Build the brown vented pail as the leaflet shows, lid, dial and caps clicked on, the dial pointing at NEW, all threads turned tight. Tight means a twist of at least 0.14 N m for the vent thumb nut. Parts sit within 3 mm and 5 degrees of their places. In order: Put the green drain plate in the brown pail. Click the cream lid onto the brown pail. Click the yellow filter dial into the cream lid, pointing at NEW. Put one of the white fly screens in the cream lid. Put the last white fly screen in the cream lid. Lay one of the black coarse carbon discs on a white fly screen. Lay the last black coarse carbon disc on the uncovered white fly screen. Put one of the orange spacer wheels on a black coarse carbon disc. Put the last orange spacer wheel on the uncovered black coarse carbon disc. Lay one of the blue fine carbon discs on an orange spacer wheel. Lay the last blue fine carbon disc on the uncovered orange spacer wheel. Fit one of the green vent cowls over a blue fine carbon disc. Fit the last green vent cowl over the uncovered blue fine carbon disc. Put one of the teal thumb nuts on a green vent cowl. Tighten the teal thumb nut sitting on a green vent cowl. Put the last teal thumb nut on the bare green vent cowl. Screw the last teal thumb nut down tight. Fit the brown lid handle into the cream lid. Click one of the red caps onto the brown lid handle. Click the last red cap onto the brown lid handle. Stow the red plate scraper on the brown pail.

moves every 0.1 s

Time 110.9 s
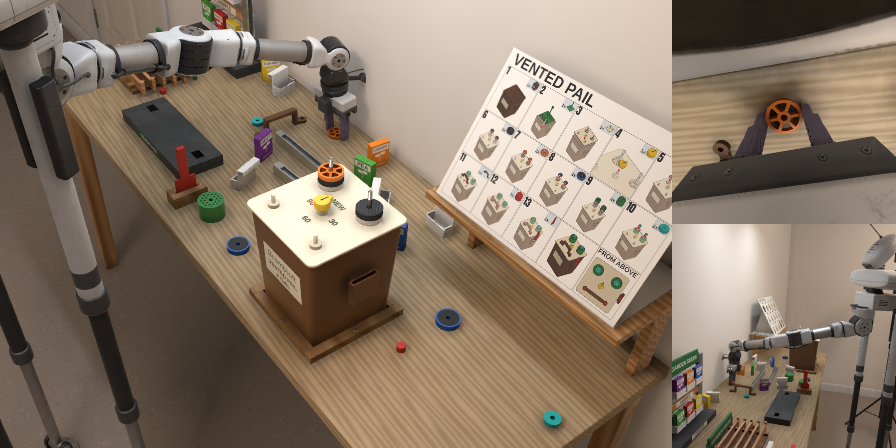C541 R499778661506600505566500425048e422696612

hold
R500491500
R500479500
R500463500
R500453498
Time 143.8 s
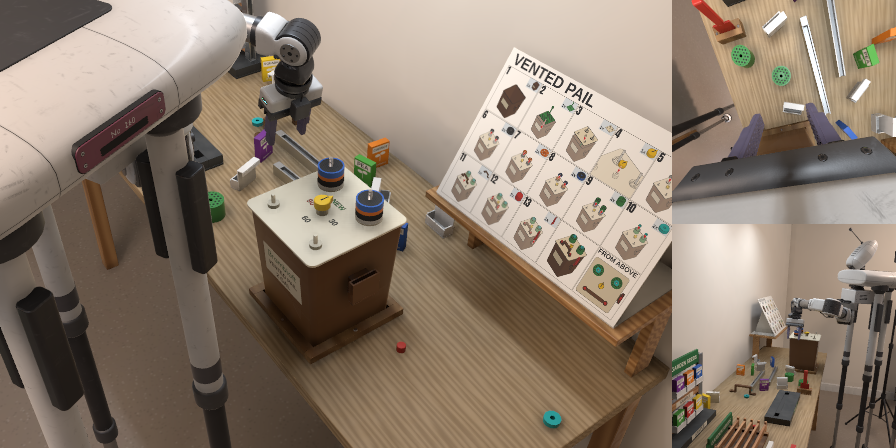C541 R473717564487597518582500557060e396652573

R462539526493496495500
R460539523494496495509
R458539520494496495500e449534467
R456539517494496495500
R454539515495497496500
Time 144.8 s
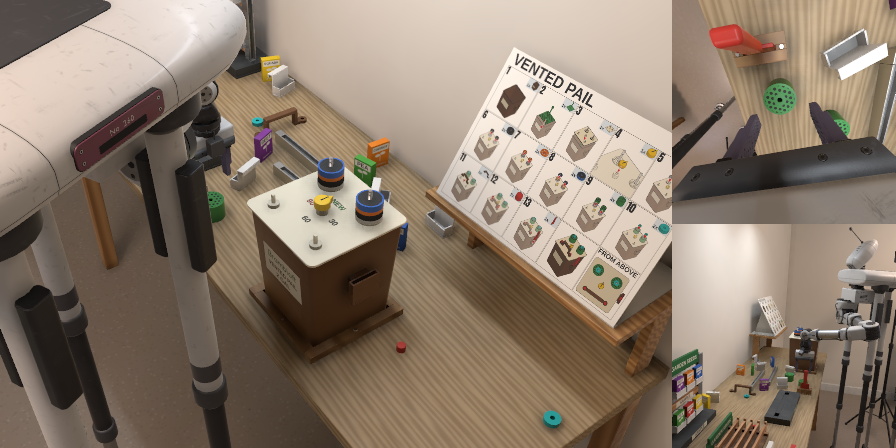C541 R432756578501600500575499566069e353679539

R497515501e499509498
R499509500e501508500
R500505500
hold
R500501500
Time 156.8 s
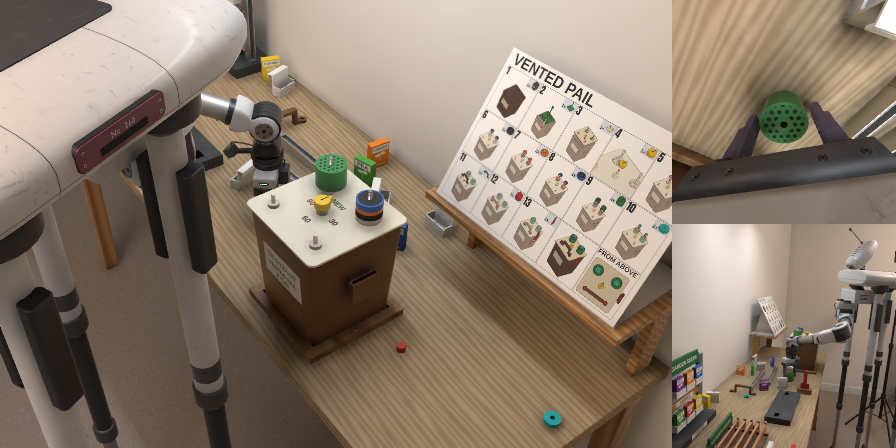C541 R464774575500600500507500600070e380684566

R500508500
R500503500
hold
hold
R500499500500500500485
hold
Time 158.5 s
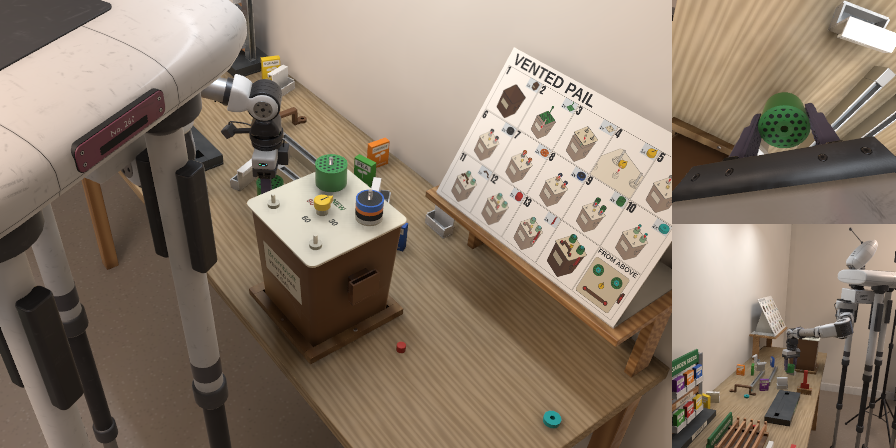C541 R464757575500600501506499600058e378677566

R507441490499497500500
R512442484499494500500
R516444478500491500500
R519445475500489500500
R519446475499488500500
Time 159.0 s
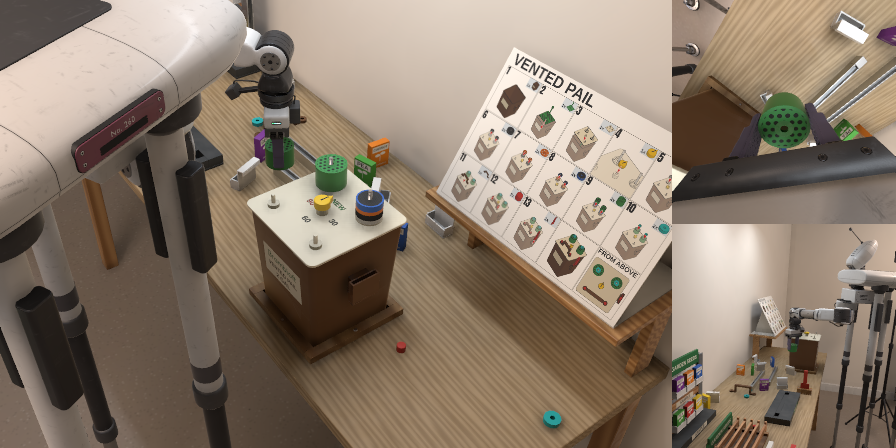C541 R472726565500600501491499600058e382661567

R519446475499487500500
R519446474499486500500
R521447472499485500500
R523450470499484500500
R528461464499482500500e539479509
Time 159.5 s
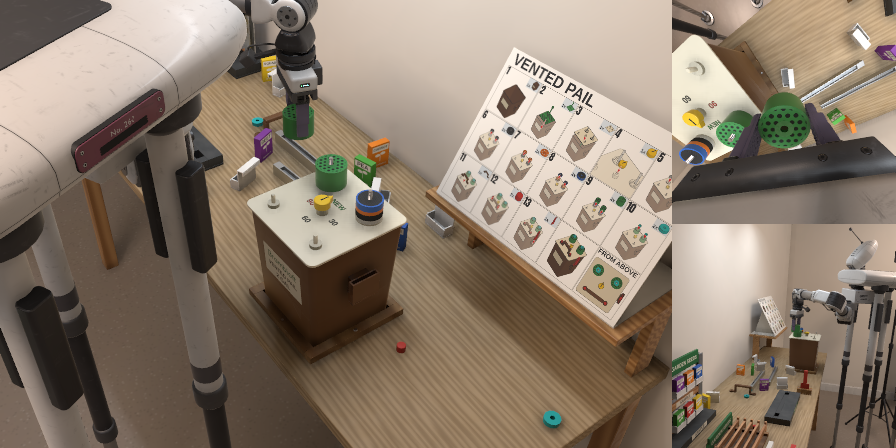C541 R483698550500600500464500593058e394643569

R532472457500480500500e550487513
R536483452499479500500e559494515
R537490450499479500500e567499513
R538494450499480500500e573505510
R537495451500482500500e571499502
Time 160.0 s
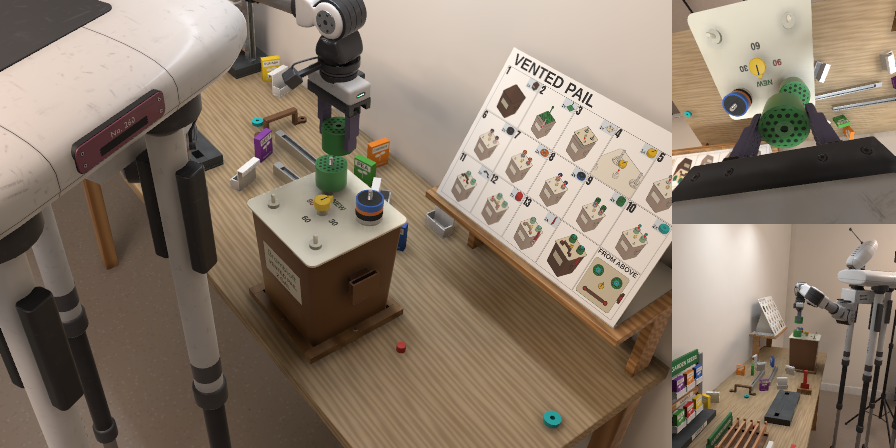C541 R503691524500600500432500574058e427640576

R534496454500485500500e567500496
R530498459500487500500e556498492
R522506470499491499500e539498491
R513512482500495499500e525507496
R505513492e515516502
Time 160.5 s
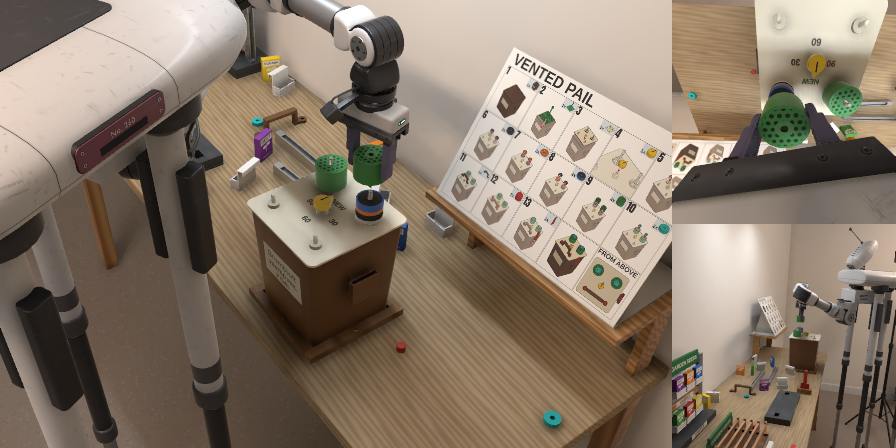C541 R516694508500600500421500561058e453640573

R502511498e508517504
R500507501
R499504500
R500502500
hold
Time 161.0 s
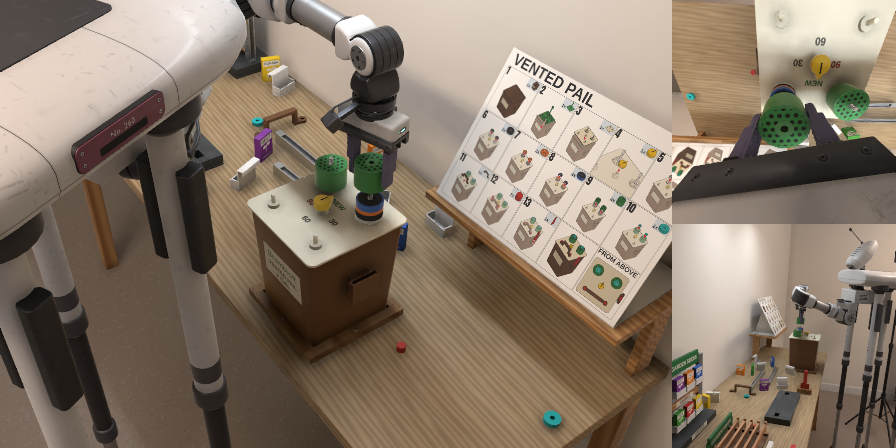C541 R516697508500600500421500561058e456644574

hold
hold
hold
R500508499
R500517498
R500518499
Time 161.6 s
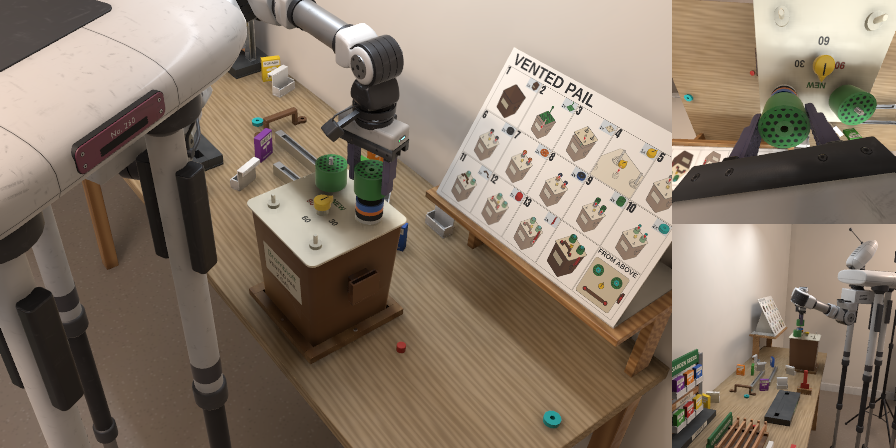C541 R516701507500600500421500561058e456646574

R500516499
R500515500
R500514500
R500512500
R500511500
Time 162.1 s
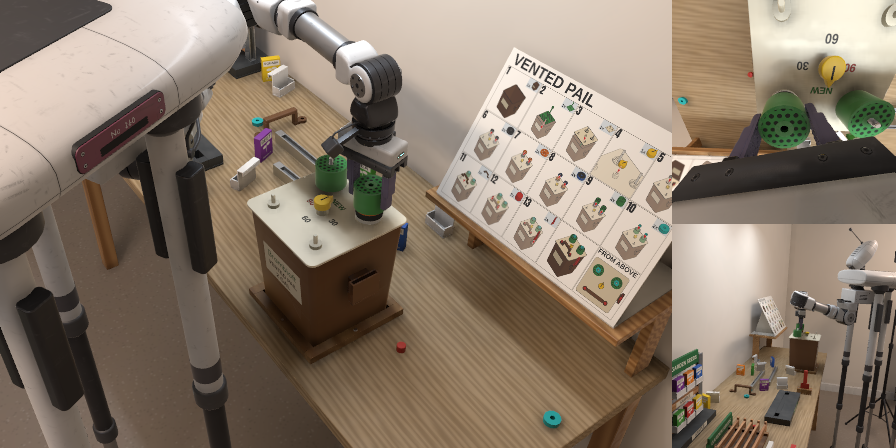C541 R516709507501600500421500561058e457649575

R500510500
R500510500
R500508500
R500507500
R500505500
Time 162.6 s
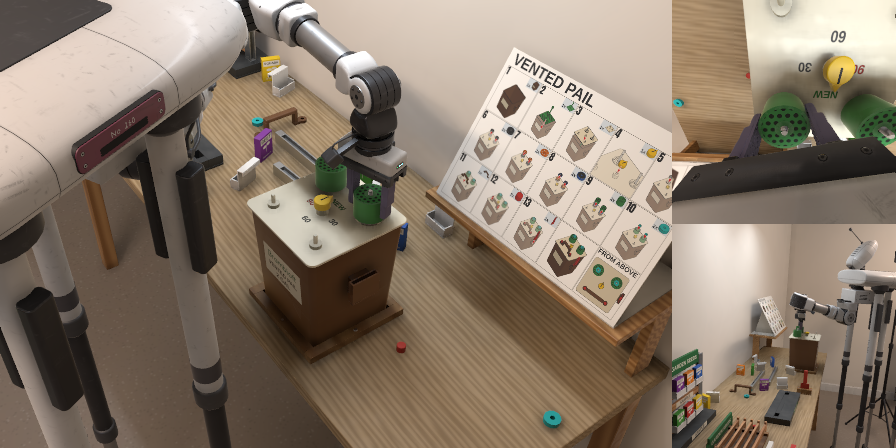C541 R516713507500600500421500561058e458651575

R500504500
hold
hold
hold
R500500500500500500512
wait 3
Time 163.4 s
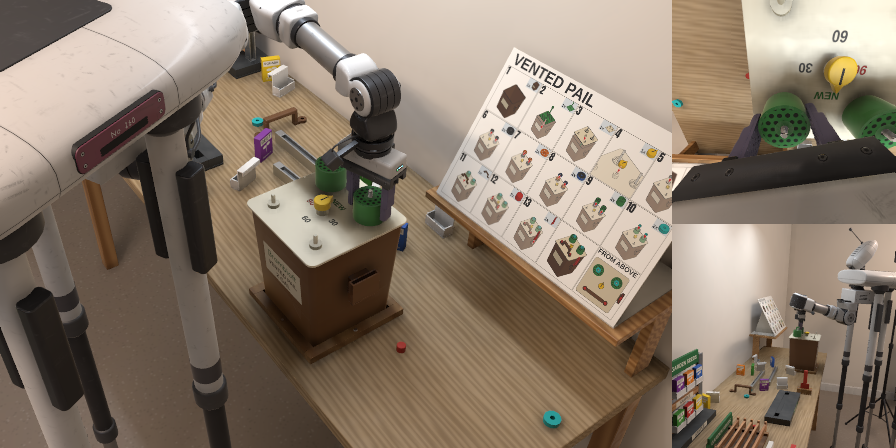C541 R516714507501600500421500561066e458651575

hold
hold
R500494501
R500484500e498498501
R501475499e499493499
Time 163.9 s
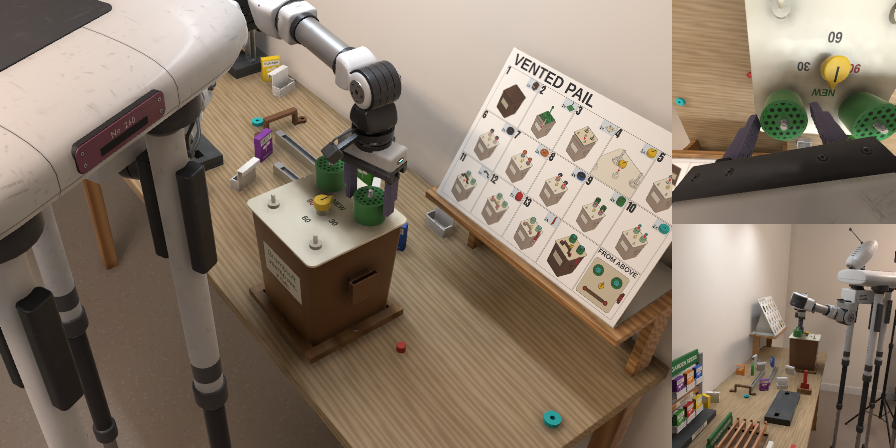C541 R516710507501600500421500561070e457650575

R503468497
R509469492501500500500
R519476484502499499500
R531487476503498498500
R541497468504497496500e548489471
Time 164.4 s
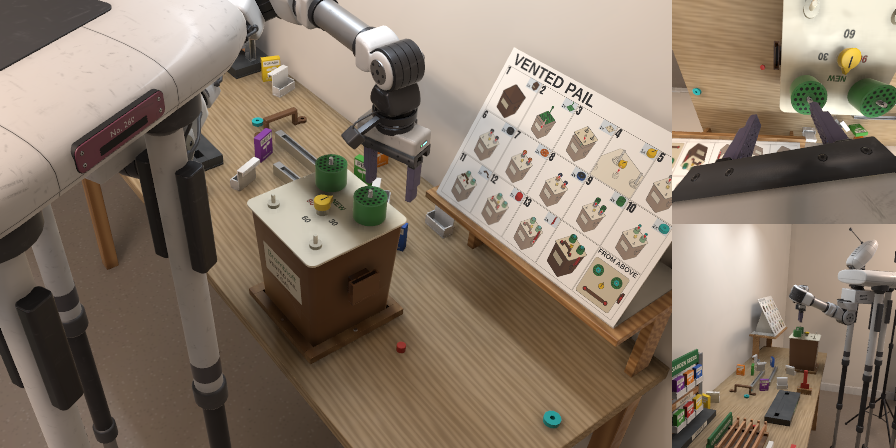C541 R526697500503600504419500559070e466642569

R546507464506497495495e555500467
R546517463507497495500e555504462
R544527465507497495490
R542533467507497495500
R541536468507497494496
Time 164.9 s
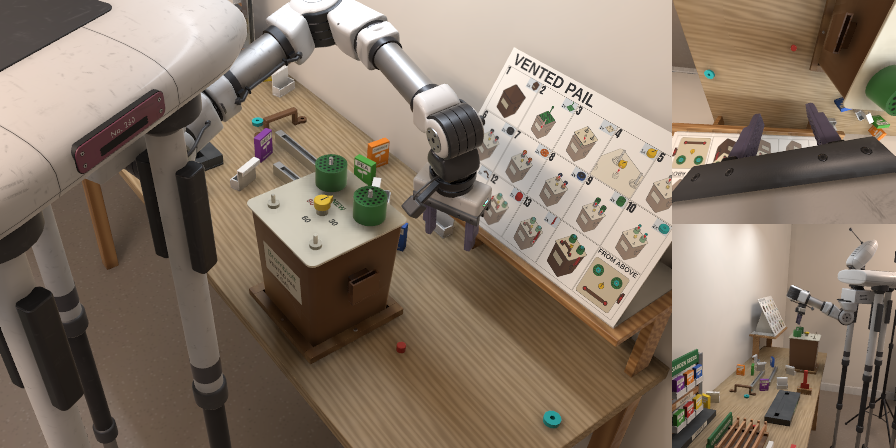C541 R551709481510598517416499555056e494643548

R541538469507497494500
R540538469507496494495
R540538469507496494500
R540538469507497495495
R540538469507497495500
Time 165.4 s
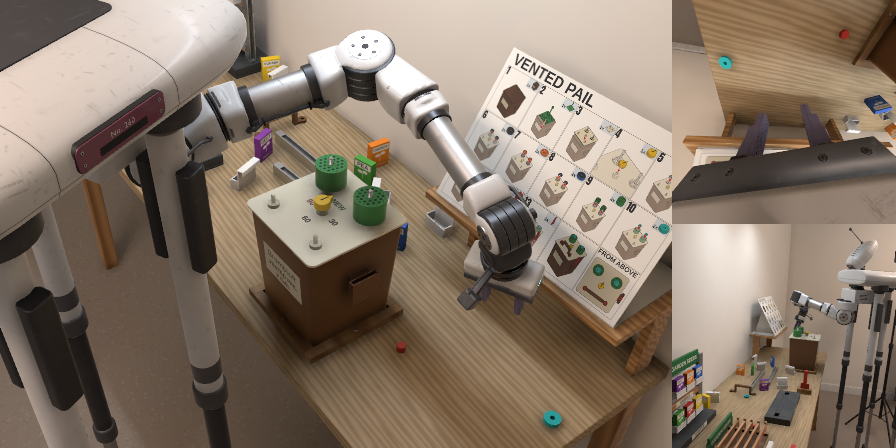C541 R573729465517594531413500549046e513653522

R539538469507497495500
R539538469507497496500
R538537470506498496500
R537537471505499496500
R529535478504499497497
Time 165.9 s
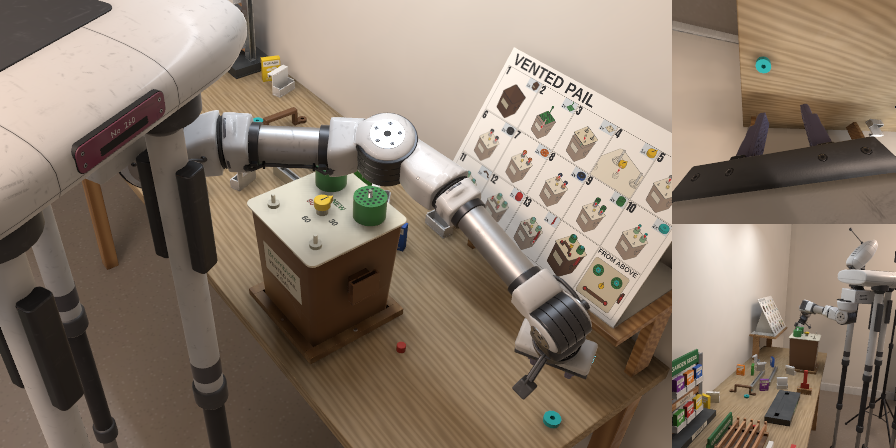C541 R593748449520589542410500545046e521670489

R517531487
R509524494501500499500
R504517499
R501511500
R500506501
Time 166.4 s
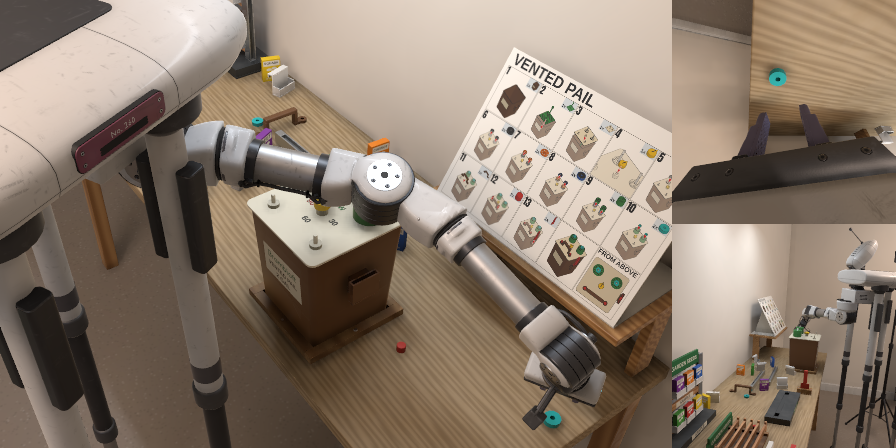C541 R597758447521588543410500544043e519680477

R499504500
hold
hold
hold
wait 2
R501505500500504500500
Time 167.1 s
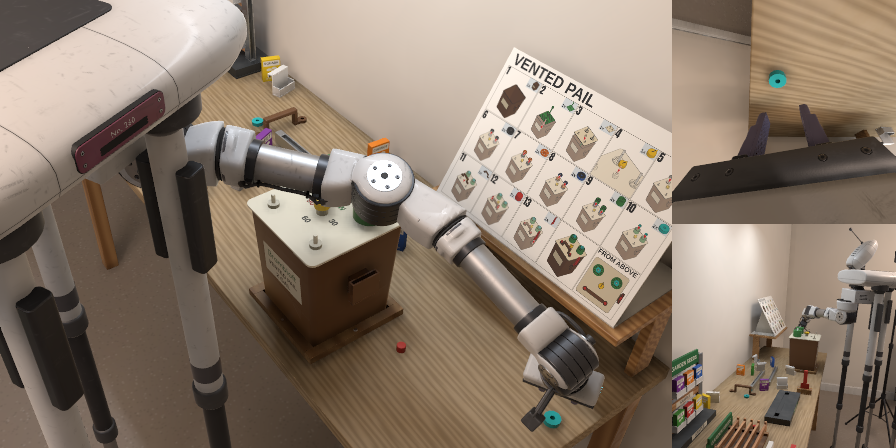C541 R596759447521588543411500545043e519680478

R502512500500508500500
R501521500500510500500
R501527499500510500500
R501529499500506499500
R500527499
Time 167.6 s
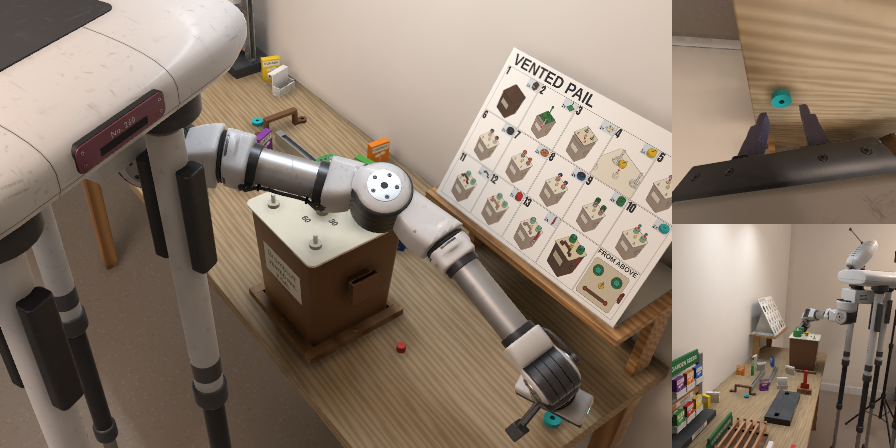C541 R597771446528587540418500557043e519686479

R500520500
R500514500
R500507500
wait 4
R500500500500500500460
R500500500500500500460
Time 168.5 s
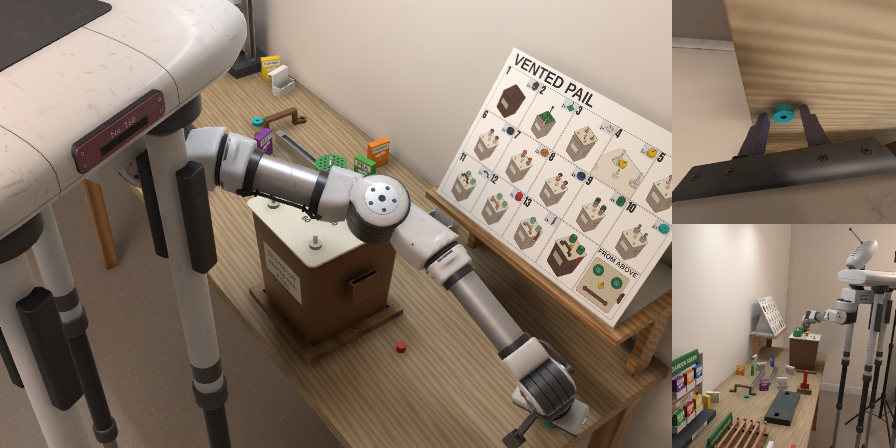C541 R597776447528587540418500557043e518690477

R500500500500500500460
hold
R500500500500500500471
hold
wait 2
R500490500
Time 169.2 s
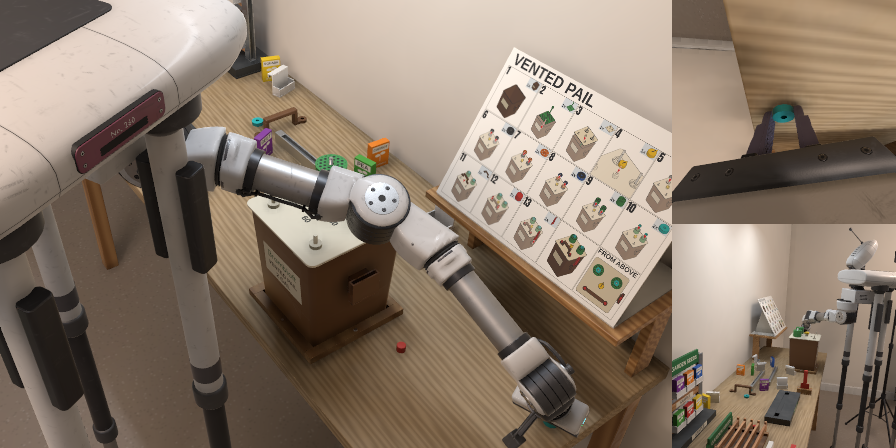C541 R597776447528587540418500557028e518690477

R500477500
R500462500
R498452502
R491447507500499501500
R482447515500497501500
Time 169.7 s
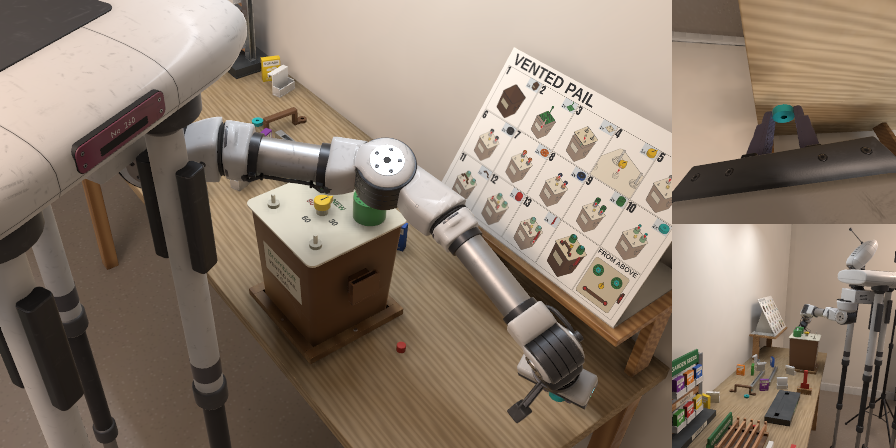C541 R596756448528587540418501557028e521676486

R472453523500494501500
R464460530500491501500
R459463533500489501500
R458464535500488501500
R457464535500487501500
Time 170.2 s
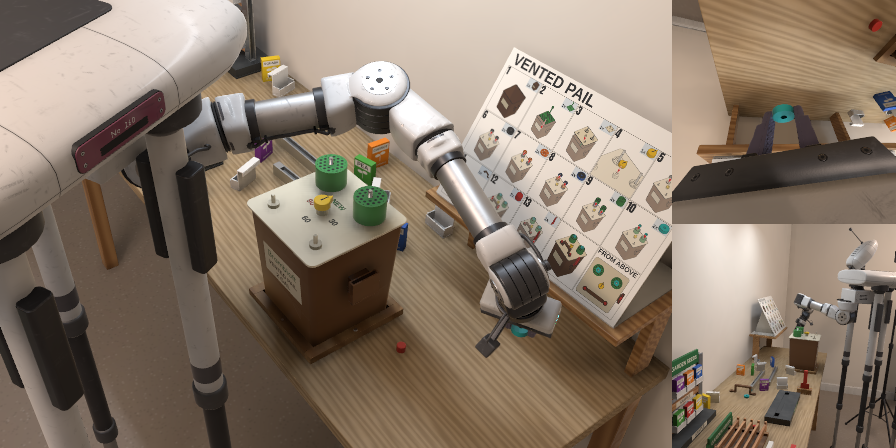C541 R577733463522588543410501544028e517656509

R457464534501487501500
R458465534501486501500
R458465534500486501500
R457464534500486501500
R457464533500486501500
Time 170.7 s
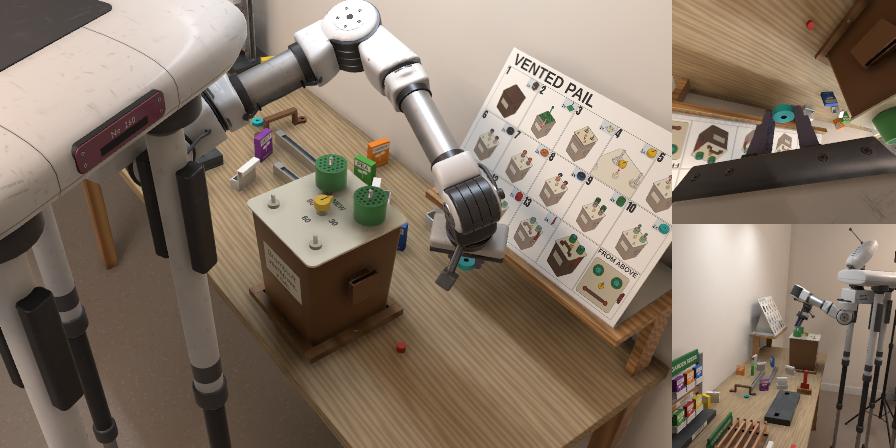C541 R553714480511588547402501521028e506641529

R458464533500486501500
R458465534500486501500
R456468535500487501500e464480532
R455472535500488501500e465493536
R457479534500489501500e465497535
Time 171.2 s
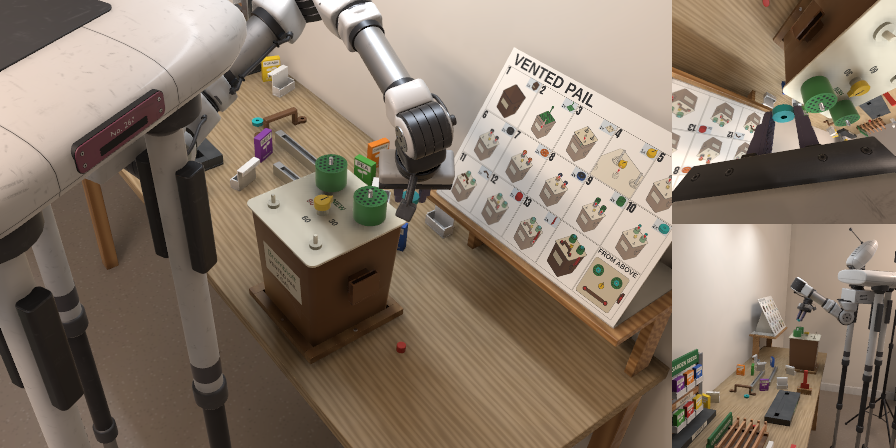C541 R530696498500588548400501497028e487630547

R462487531500491501500e465496529
R472498523500494501500
R482508514500496501500
R492512506
R498511502
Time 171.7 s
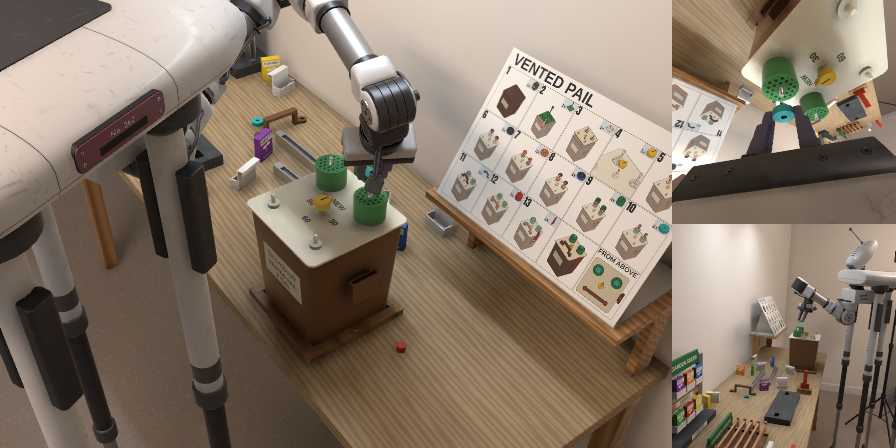C541 R516696508494588548401500487028e476629557

R500507500
R500504500
R500502500
R500501500
hold
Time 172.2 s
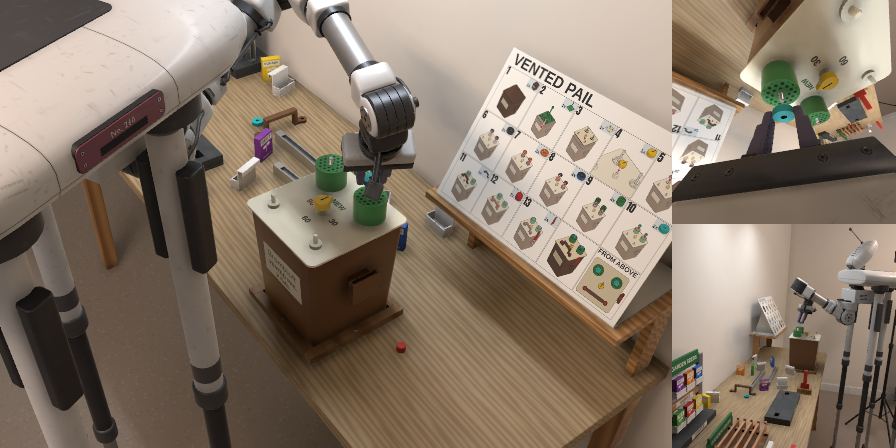C541 R516698508494588548401500487028e476630557

hold
hold
R500505500
R500509501
R500509501
R500507500
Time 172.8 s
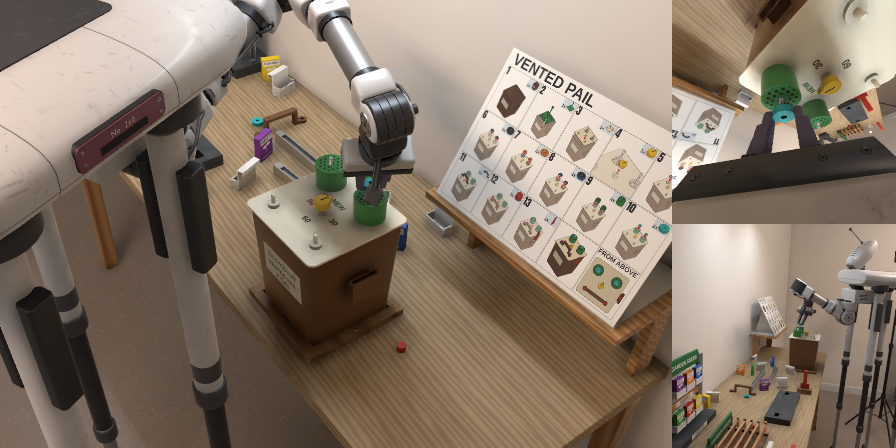C541 R516701509494588548401500487028e477631557

R500506499
R500506500
R500506500
R500505500
hold
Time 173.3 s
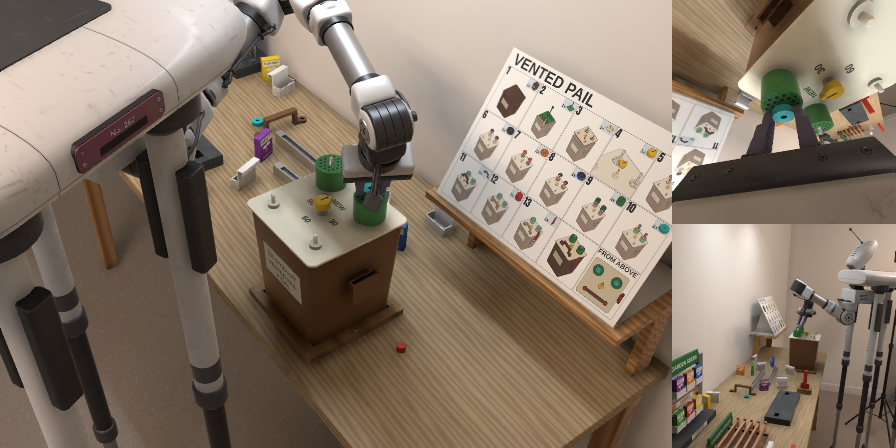C541 R516703509494588548401500487028e478632557

hold
R501502500500518500500
R501502500499536500500e486508514
R502502500499548500500
R502502500500553501500
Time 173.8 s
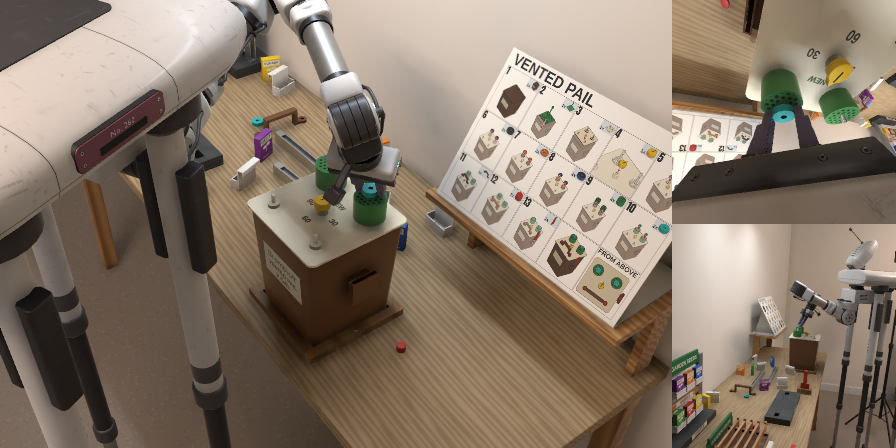C541 R517704509520588544409500540028e473635562

R502502499499555501500
R502501499499541501500
R501501500500519500500
R501501500
hold
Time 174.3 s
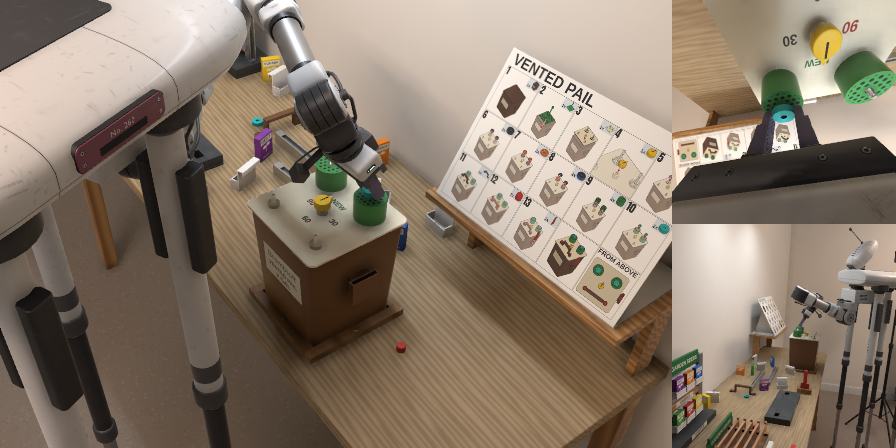C541 R517704508537588531437500577028e459641572

hold
R500500500
hold
hold
hold
R500500500500500500510
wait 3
